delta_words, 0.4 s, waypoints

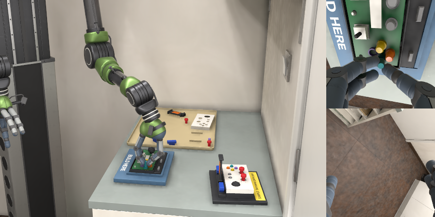R -492 531 1268, 37 82 -45, 52 -58 -63, 126, tips 0 -75 146, 12 74 147, -12 74 147. L -57 639 1319, -20 97 -15, 96 16 -23, 3, tips 0 10 145, 12 -10 146, -12 -10 146. Base. Camera 1534, 0 32 95, 100 0 0

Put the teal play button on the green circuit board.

R right 0i500500500m500500500 L left 3 down 3 near 5 tipaway 9 tipright 8 close 3t500495499i500508497m500500500
